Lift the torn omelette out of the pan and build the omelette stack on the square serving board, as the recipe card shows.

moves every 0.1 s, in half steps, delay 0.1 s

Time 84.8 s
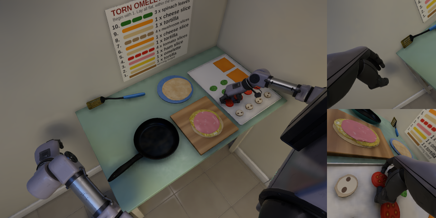C555 R592722409501600494401502512022t515521608i523573610m505544569r489540561l473538556e660644350 L400682320481595526545532416032t515477625i523430625m505430626r487430622l467429609e486652245

R500472500r500500502
R500468500m500500502
R500468500t500497500i500503500m500500503r500500503l500500502
R500472500t500497500m500500502r500500502
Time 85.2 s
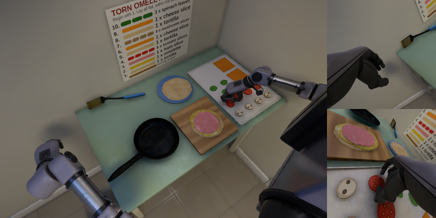C555 R592717409501600494401502512021t516522608i523571610m505544572r489540564l473538558e663641352 L400682320481595526545532416032t515477625i523430625m505430626r487430622l467429609e486652245

hold
R500496500
hold
hold
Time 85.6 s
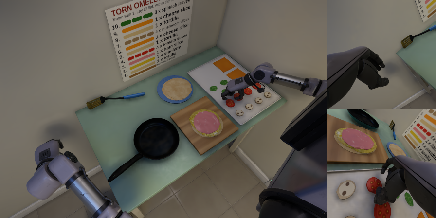C555 R592713409501600494401502512025t516519608i523574610m505544574r489540566l473538559e666638353 L400682320481595526545532416032t515477625i523430625m505430626r487430622l467429609e486652245

R517494488t500498500i500502500
R532488478t500495502i501505502
R534486477
R527490482500500500500
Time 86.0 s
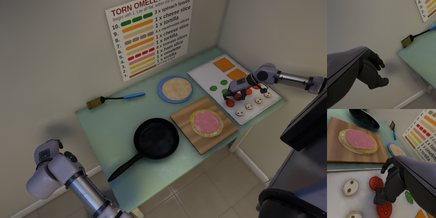C555 R596711406501600494401502512030t516516610i524577611m505544574r489540566l473538559e672629355 L400682320482595526545532416032t515477625i523430625m505430626r487430622l467429609e486652245

R517494488
R508496494
hold
hold
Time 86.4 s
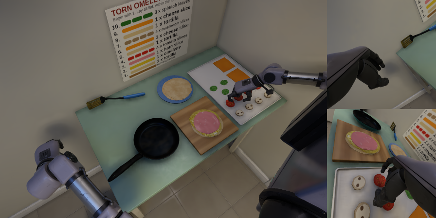C555 R599710404501600495401502512032t516514610i524579612m505544574r489540566l473538559e675625356 L400682320481595526545532416032t515477625i523430625m505430626r487430622l467429609e486652245

hold
R489516509
R477532518
R470542521
